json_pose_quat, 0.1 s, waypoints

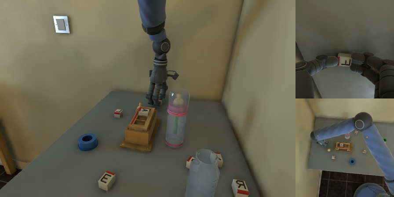R 830 -522 14, 0 0 -100, -100 8 0, 28, tips 0 -27 157, 15 24 159, -15 24 160. Base. Camera 123 -755 365, 85 34 -41, 39 -92 3
{"arm": {"position": [0.830, -0.522, 0.014], "rotation": [0.000, -0.677, 0.736, 0.001], "gripper": 0.028, "thumb": [0.000, -0.027, 0.157], "index": [0.015, 0.024, 0.159], "middle": [-0.015, 0.024, 0.160]}, "base": [0.000, 0.000, 0.000]}

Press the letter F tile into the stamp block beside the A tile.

{"arm": {"position": [0.824, -0.523, 0.041], "rotation": [0.000, -0.710, 0.704, 0.002], "gripper": 0.013, "thumb": [0.000, -0.005, 0.147], "index": [0.015, 0.007, 0.152], "middle": [-0.015, 0.007, 0.151]}}
